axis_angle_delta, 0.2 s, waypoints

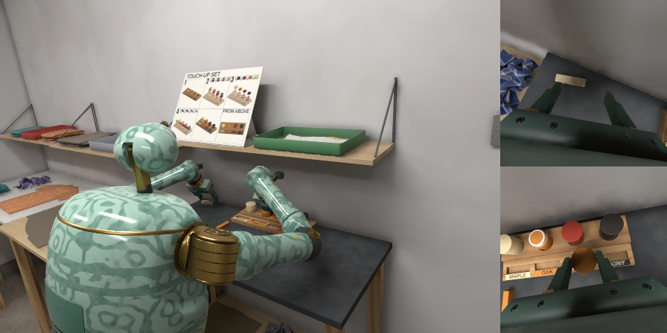R 632 -53 80, 54 4 -84, 7 -100 0, 45. L 685 376 47, 55 11 -83, 19 -98 0, 80. Base. Camera -309 -704 613, 74 61 -28, 61 -79 -9

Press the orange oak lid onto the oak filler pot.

right position: 0.2 3.7 0.1; rotation: 0.54 -0.76 0.36 0.3; gripper: 3.5
left position: 0.7 1.6 -0.5; rotation: 0.24 -0.45 0.86 0.3
base: 0.0 0.0 0.0
